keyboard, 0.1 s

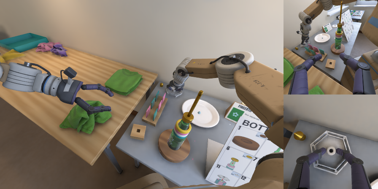R 238 556 604, 11 87 49, 97 0 -23, 26, tips 0 -21 146, 0 22 147. L -119 296 262, 88 47 5, 6 1 -100, 48, tips 0 32 146, 0 -32 146. Base. Head -20 45. Camera 579, 0 71 70, 100 0 0

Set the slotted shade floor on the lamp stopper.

R> x9 thumb 0 2 0 index 0 -1 0
